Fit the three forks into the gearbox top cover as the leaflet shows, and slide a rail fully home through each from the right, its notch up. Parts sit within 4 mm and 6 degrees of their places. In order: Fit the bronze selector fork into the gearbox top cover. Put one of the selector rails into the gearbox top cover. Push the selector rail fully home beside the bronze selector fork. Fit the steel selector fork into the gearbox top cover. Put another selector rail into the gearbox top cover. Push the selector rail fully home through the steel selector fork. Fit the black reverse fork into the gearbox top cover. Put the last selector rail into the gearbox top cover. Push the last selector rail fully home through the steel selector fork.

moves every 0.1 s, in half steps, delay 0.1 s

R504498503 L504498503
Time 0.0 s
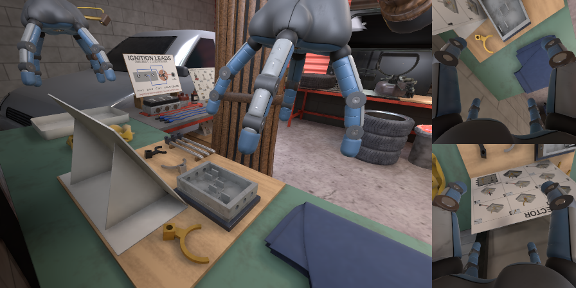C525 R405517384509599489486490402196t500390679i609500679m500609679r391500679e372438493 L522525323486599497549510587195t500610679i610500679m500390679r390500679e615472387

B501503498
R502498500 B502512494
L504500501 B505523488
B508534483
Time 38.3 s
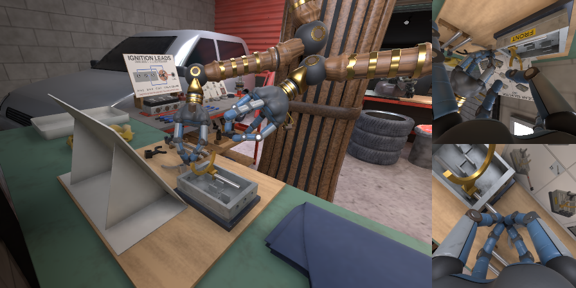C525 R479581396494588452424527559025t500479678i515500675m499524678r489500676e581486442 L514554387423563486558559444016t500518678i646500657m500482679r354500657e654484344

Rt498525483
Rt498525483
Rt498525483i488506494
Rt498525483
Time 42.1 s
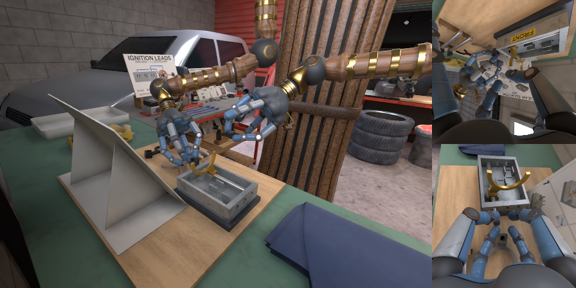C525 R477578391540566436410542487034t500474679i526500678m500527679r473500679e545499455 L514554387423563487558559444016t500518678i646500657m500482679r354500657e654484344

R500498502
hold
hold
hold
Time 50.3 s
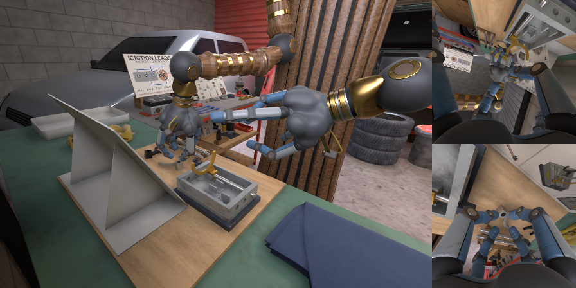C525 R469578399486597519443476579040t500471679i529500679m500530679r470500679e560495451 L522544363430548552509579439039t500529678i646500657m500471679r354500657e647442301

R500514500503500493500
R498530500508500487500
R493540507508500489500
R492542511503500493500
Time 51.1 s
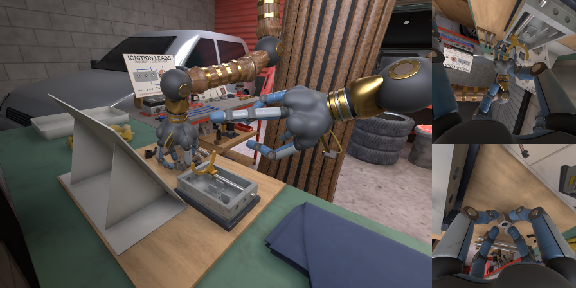C525 R469589401493597525441476577040t500471679i529500679m500530679r470500679e549498452 L522544363430548552509579439039t500529678i646500657m500471679r354500657e647442301

hold
hold
Rt500503500i498500500m500498500r503500500
Rt500506500i496500500m500496500r505500500
Rm500496500r505500500
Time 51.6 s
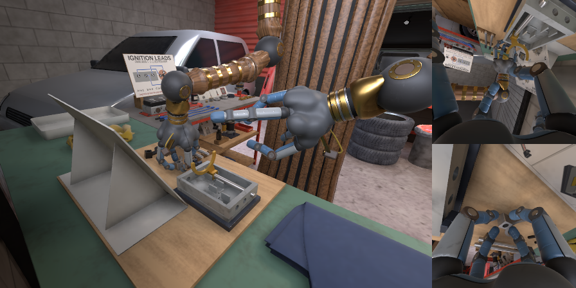C525 R469589401493597525441476577039t500471679i529500679m500530679r471500679e549498452 L522544363430548552509579439039t500529678i646500657m500471679r354500657e647442301

Rt500506500i496500500m500495500r505500500
Rt500506500i496500500m500495500r505500500
Rt500506500i496500500m500495500r505500500
Rt500500499i495500500m499500500r506500500
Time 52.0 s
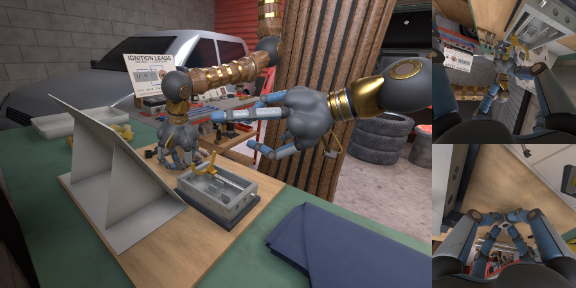C525 R469589401493597525441476577027t500478680i525500679m500525679r477500679e549498452 L522544363429548552509579439039t500529678i646500657m500471679r354500657e647442301

Ri495500500m500500499r506500500
R499500504i500501500r506500500
Rt500507497i493500496m500491496r507500496
Rt500517492i479500487m500477488r521500486
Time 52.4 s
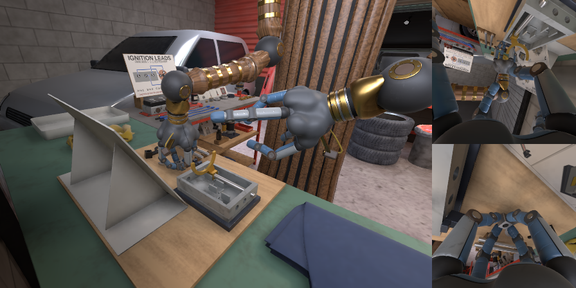C525 R469589401493597525441476577028t500478679i522500680m500525679r481500680e549498452 L522544363429548552509579439039t500529678i646500657m500471679r354500657e647442301

Rt500520489i472500483m500472484r526500481
R500496502t500518490r525500483
R500488502i474500484
R502476502500498500500
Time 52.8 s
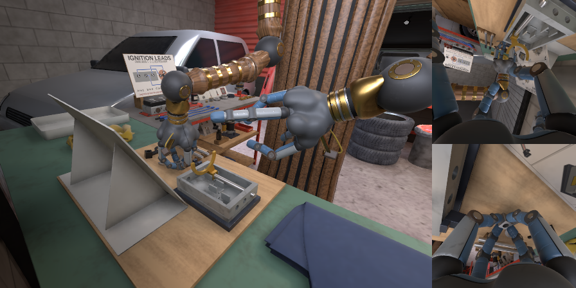C525 R469589401493597525441476577023t500481678i521500678m500523678r483500678e549498452 L522544363430548552509579439039t500529678i646500657m500471679r354500657e647442301

R504460503496490497500
R507446503491480494500
R511444506485464493500t500520489i471501482m499470482r527500482
R517448509479446490500t500522487i468501479m499467479r530500479e554490506
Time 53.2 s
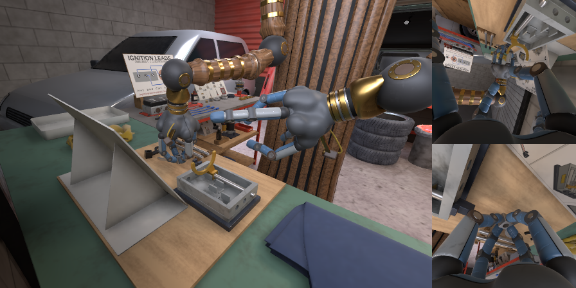C525 R469581401494598521435480573023t500481678i521500678m500523678r483500678e554497452 L522544363430548552509579439039t500529678i646500657m500471679r354500657e647442301

R520452512476436489500t500525485i465500476m499463476r533499476e553488512
R520458512475432493500e543490518
R519462510474434497500e534492523
R517466509476438500500e533490506
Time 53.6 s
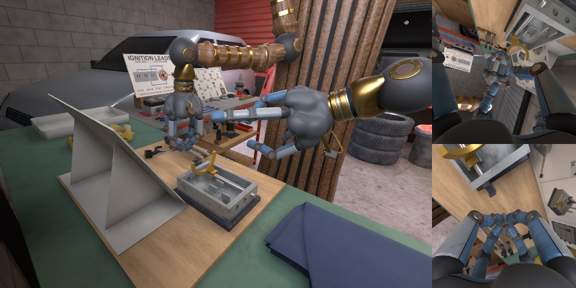C525 R474571402495600499407496537022t500482678i520500678m500523678r483501678e567494455 L522544363429548552509579440039t500529678i646500657m500471679r354500657e647442301

R516468511475442501500e540482481
R517470509475442505500e543478463
R517472507476442510500e537480464 L500500502
R517472509475444512500e530482471
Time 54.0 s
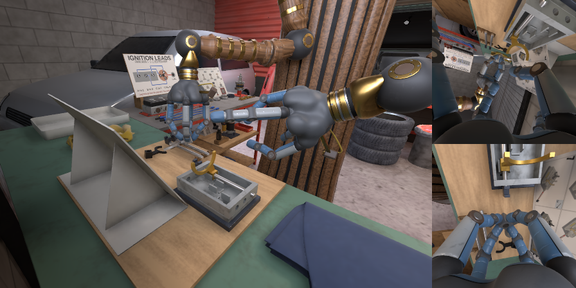C525 R478563403499598478400497492022t500482678i520500678m500523678r483500678e577490452 L522544363430548552509579439039t500529678i646500657m500471679r354500657e647442301

R519472510473444513500e522486480
R518474512472444517500e519488485
R516476511472444521500e515492485
R517478509469444525500e509494494
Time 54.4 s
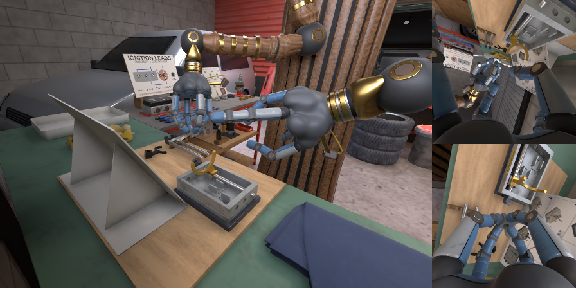C525 R482557403502591459414481453022t500482678i520500678m500523678r483500678e583487448 L522544363429548552509579440039t500529678i646500657m500471679r354500657e646442301

R519478510469446527500t500524484i465500476m500463475r532500477e506496499
R519478510470448529500e504496499 L497498506
R519482510467450533500e502498498 L489494516
R519484510467450536500e500500502 L479488527
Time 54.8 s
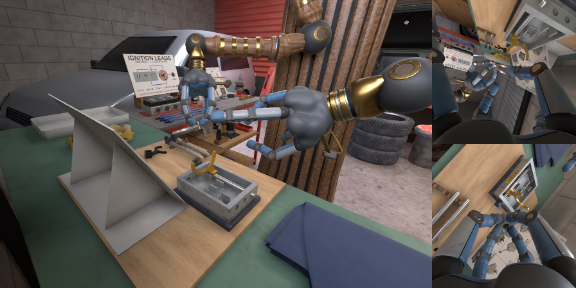C525 R486552404505580441446452431022t500482678i520500678m500523678r483501678e586485446 L522544363429548552509579439039t500529678i646500657m500471679r354500657e646442301

R518482512466452538500e499502504 L463480546
R516484511466456540500e496504501 L447472563
R517486509466458542500e495504505 L437466576
R517488509465460544500e491504504 L434464579
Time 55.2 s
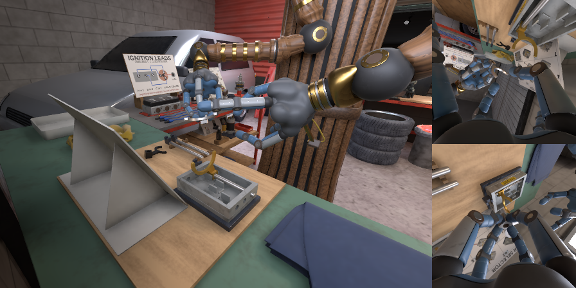C525 R490548405508565424490425435022t500482678i520500678m500523678r483501678e586485447 L514540372430548552509579440039t500529678i646500657m500471679r354500657e639443301

R515490509471470535500e491506506 L447470567
R511494506481480525500e492506509 L465480546
R507496503489490514500 L483488525
R504496501495496503500
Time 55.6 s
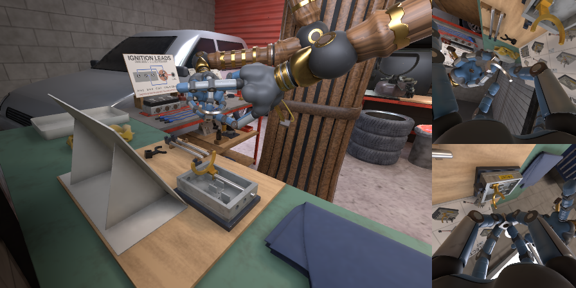C525 R493545406511550414526415454022t500482678i520500678m500523678r483501678e585486448 L502534386430548552509579439039t500529678i646500657m500470679r354500657e626445302

hold
Rt500525484i465501476r531500479 L502498500
hold
R499500504
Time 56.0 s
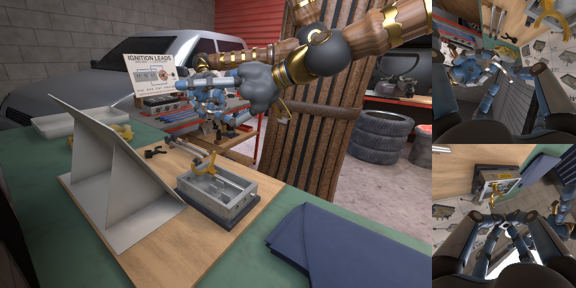C525 R494545406512549414528415456022t500482678i520500678m500523678r483501678e584486449 L502533387430548552509579439039t500529678i646500657m500471679r354500657e626445302

hold
hold
L492506511500502500500t500499500m500502500
L480512519498504502500t500496500m500505500
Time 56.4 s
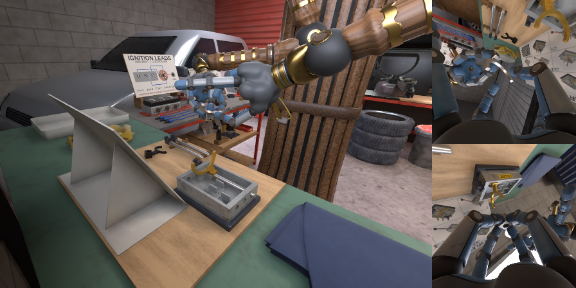C525 R494545406512549414528415456022t500482678i520500678m500523678r483501678e584486449 L502533387430548552509579439039t500529678i646500657m500471679r354500657e626445302

L471516527498504502500
L466520528498504500500t500496500m500505500
Rm500462474 L471518527498502500500t500496500m500505500
L478514518t500496500m500505500
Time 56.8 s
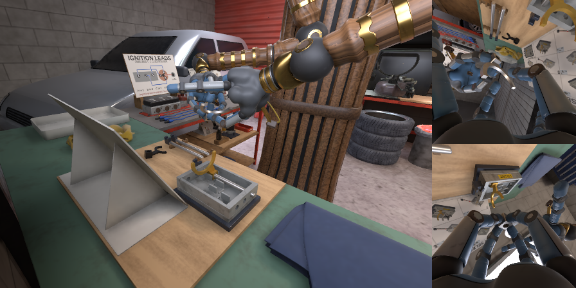C525 R494545406512549414528415456022t500482678i520500678m500523678r483501678e584486449 L496537392431548554507579438031t500525678i646500657m500475679r354500657e617448305

L490508510t500496500m500505500
Lt500496501m500506500
L501498504t500496501m500506500
Lt500495500m500506500
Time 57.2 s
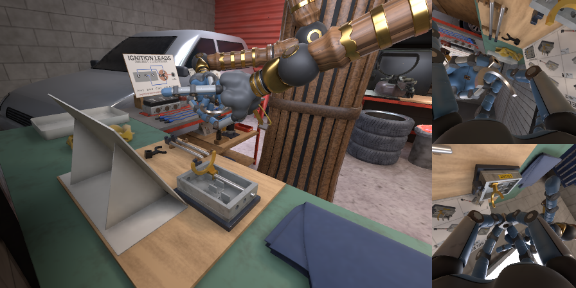C525 R493545406512549414528415456022t500482678i520500678m500523678r483501678e584486449 L493539394431549554507578438021t500521679i646500657m500480679r354500657e614450307

Lt500494499m500506499
Lt500494499m500506499
Lt500495500m500506500
R502498502r530501480 Lt500496500m500505500
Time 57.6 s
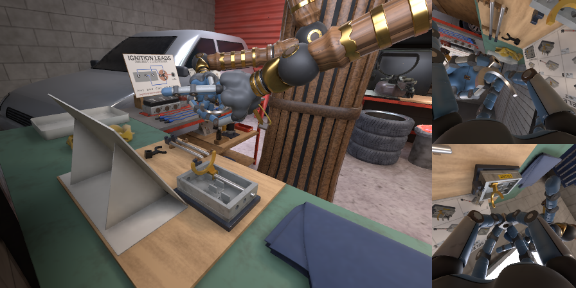C525 R494545406512549414528415456022t500482678i520500678m500523678r483501678e584486449 L493539394431549554507578438006t500514679i646500657m500488679r354500657e614450307

Lt500496498i500500501m500507496r501500501
Lt500487491i496500504m500520485r506500505
Lt500478484i492500506m500532474r507500506
Lt500476482i492500506m500534472r508500506
